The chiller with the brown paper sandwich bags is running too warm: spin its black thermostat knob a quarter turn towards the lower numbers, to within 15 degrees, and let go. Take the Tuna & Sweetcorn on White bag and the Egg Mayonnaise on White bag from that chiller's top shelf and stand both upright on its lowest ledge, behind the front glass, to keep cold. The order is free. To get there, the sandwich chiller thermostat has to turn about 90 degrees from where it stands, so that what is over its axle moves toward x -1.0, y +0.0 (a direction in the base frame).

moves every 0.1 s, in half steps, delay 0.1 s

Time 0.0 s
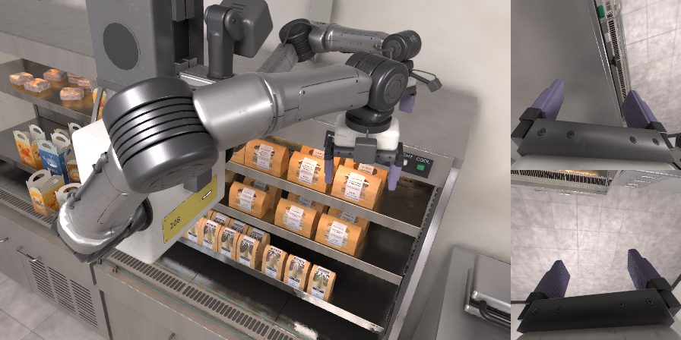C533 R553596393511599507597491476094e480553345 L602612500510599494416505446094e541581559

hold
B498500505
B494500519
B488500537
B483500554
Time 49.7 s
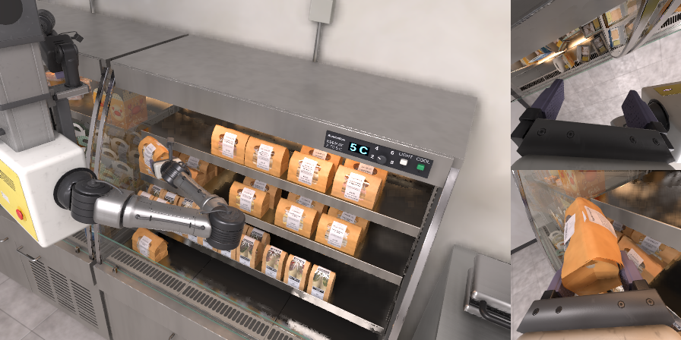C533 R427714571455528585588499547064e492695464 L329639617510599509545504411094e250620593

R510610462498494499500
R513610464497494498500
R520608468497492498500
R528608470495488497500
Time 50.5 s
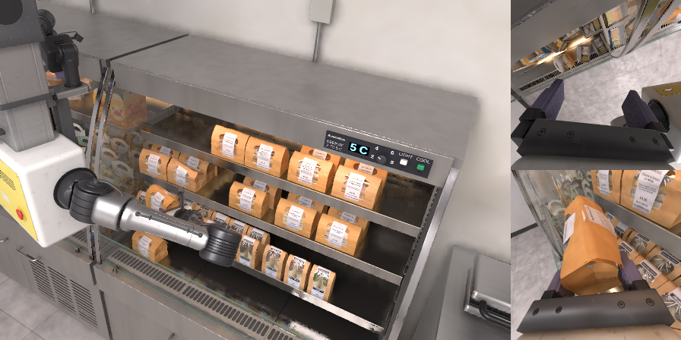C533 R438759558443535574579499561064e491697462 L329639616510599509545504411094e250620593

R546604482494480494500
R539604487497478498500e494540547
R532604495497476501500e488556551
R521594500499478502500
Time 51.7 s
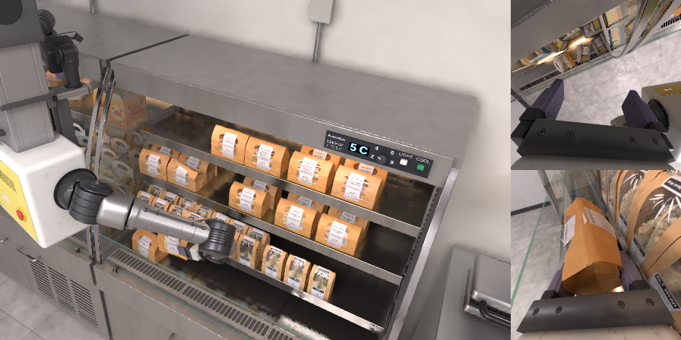C533 R449794557425536556560499580064e486713481 L329639617510599509545504411094e250621593

hold
hold
hold
hold
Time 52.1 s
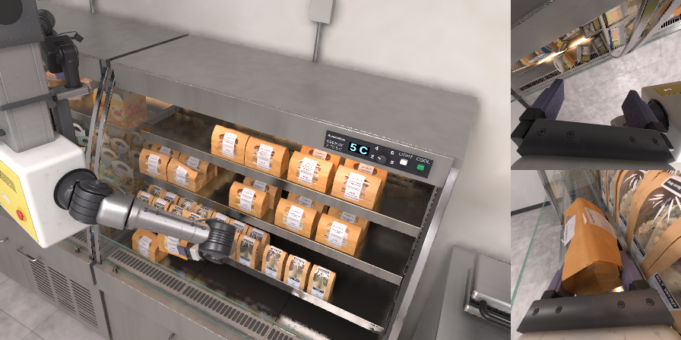C533 R449794557425536556560499580064e486713481 L329639617510599509545504411094e250621593

hold
hold
hold
hold
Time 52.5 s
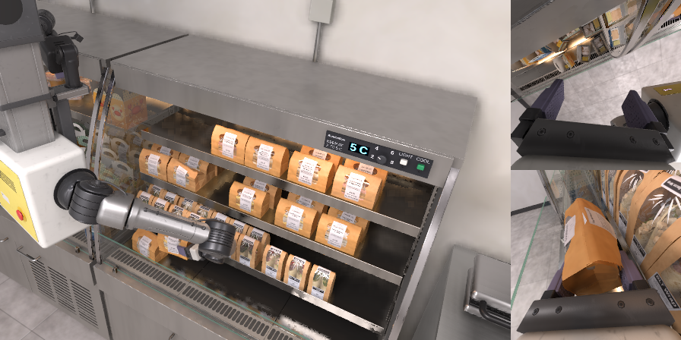C533 R449794557425536556560499580064e486713481 L329639617510599509545504411094e250621593

hold
hold
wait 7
R502512501
R503528504
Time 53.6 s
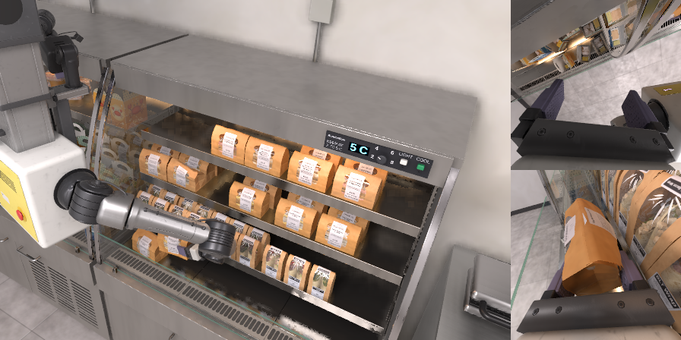C533 R449796557425536556560499580064e486714481 L329639617510599509545504411094e250621593

R502554505
R503572511e469554540
R505590512
R507592513
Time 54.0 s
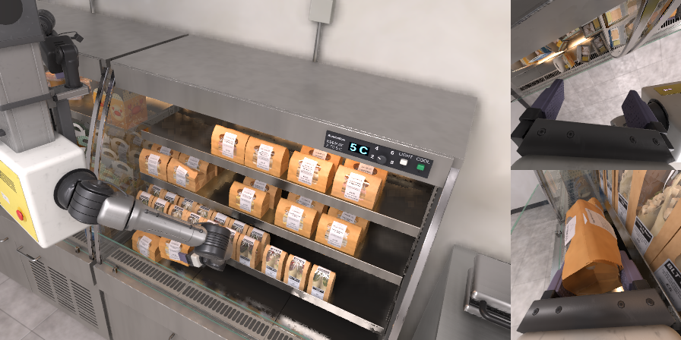C533 R450809559425536556560499580064e480725488 L329639617510599509545504411094e250621593

R504586509
R503574506
R503554506
R503536506
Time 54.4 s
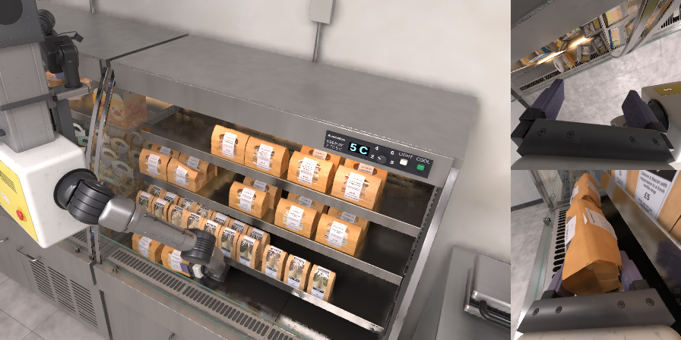C533 R450824560425536556560500580064e468738495 L329639617510599509545504411094e250621593

R504522505
R503512502
R500506500
R500502500
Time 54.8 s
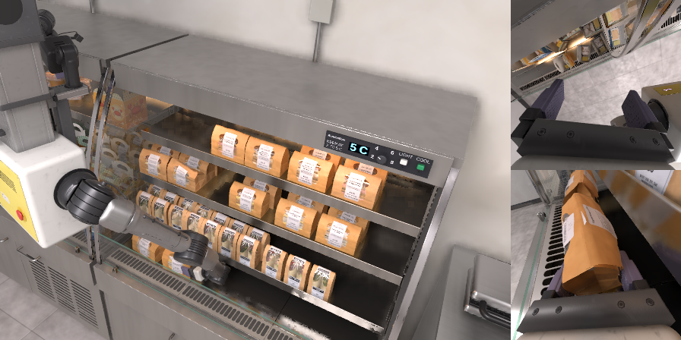C533 R451828561425536556560499580064e463742498 L329639617510599509545504411094e250621593

hold
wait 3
R499502502
hold
hold
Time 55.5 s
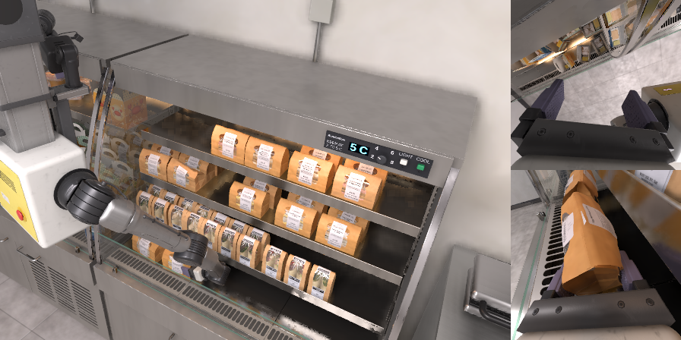C533 R451828561425536556560500580064e463742498 L329639617510599509545504411094e250621593

hold
hold
R497500501500500500525
hold
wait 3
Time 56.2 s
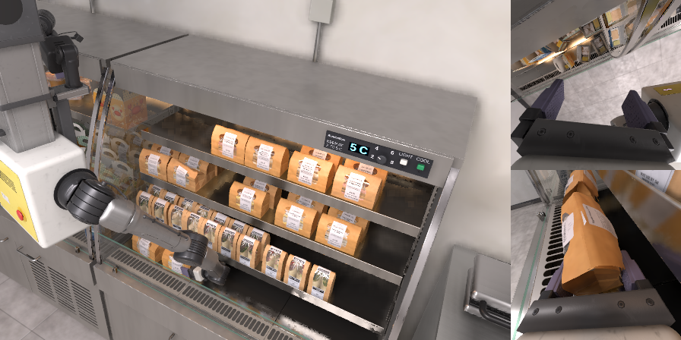C533 R451828561425536556560500580080e463742498 L329639617510599509545504411094e250621593

hold
hold
hold
hold
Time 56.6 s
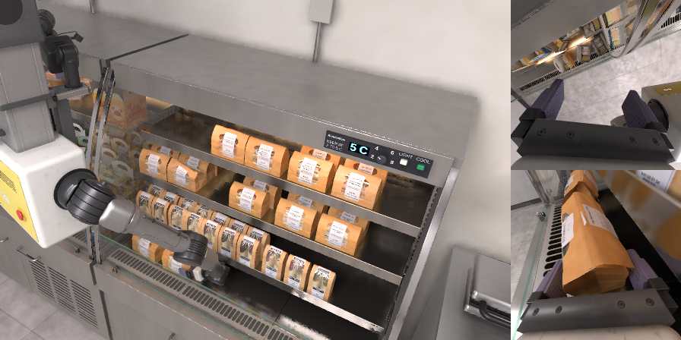C533 R451828561425536556560500580089e463742498 L329639617510599509545504411094e250621593

hold
hold
R506496497
R511492492
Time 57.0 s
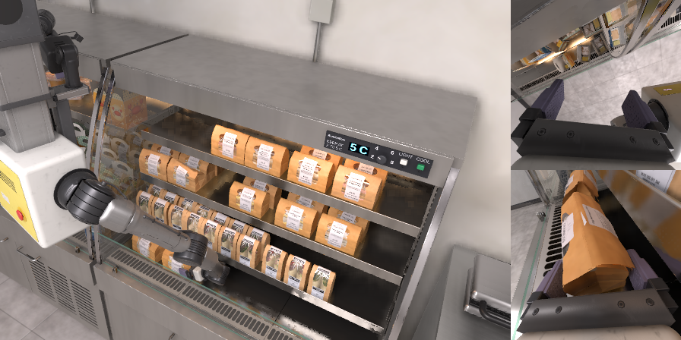C533 R451827561425536556560500580089e463742498 L329639617510599509545504411094e250621593

R522486485
R529480477
R535468469e539466476
R537456466e551452466
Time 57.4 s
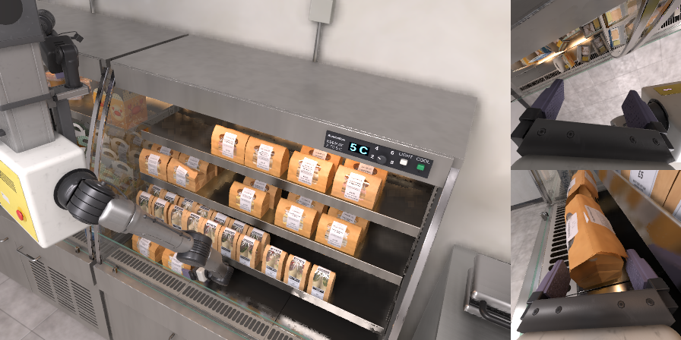C533 R456823557425536556560500580089e469737494 L329639617510599509545504411094e250621593

R534440464
R523428462
R514414462
R506410464
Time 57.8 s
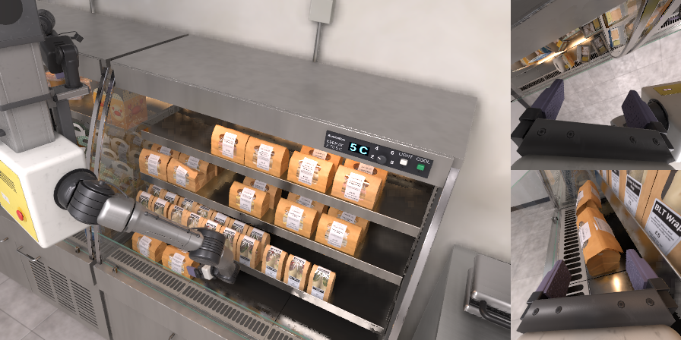C533 R461809549426536556560499580089e481724482 L329639617510599509545504411094e250621593

R502418471
R499434477
R499452486
R500470491
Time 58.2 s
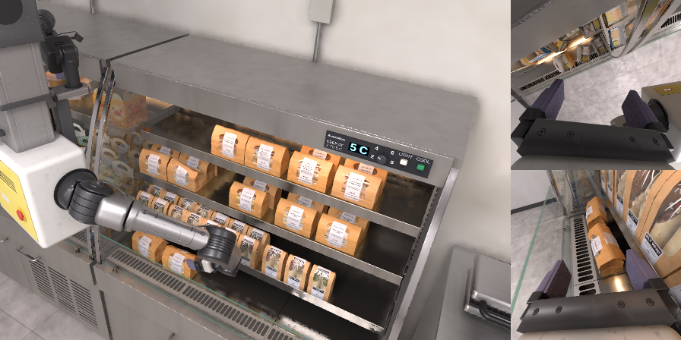C533 R462794544426536556560499580089e487712472 L329639617510599509545504411094e250621593

R500486496
hold
hold
hold
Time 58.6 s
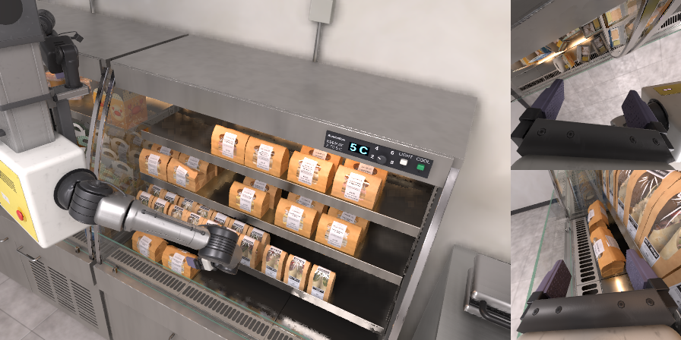C533 R462793543425536556560500580089e488710470 L329639617510599509545504411094e250621593

hold
hold
hold
hold
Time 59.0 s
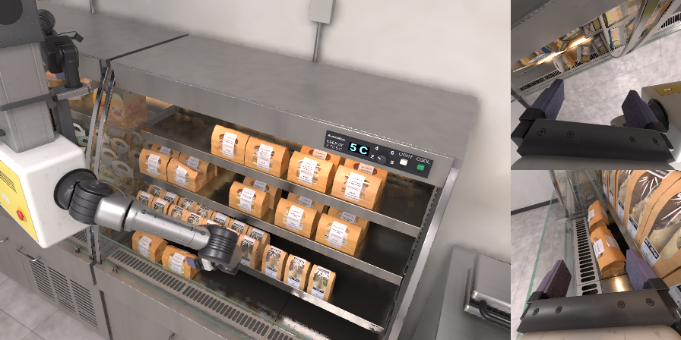C533 R462793544425536556560500580089e488711470 L329639617510599509545504411094e250621593

hold
hold
hold
hold
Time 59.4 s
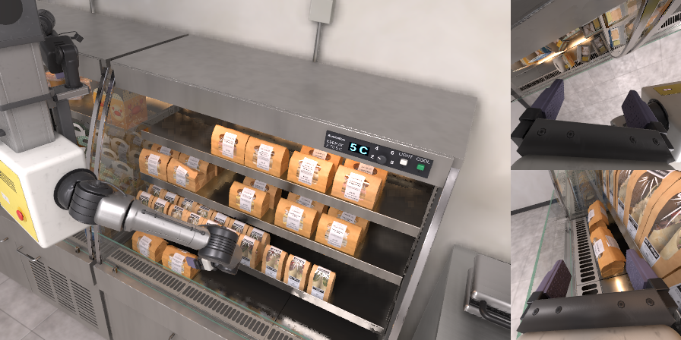C533 R462793543425536556560500580089e488711470 L329639617510599509545504411094e250621593

done
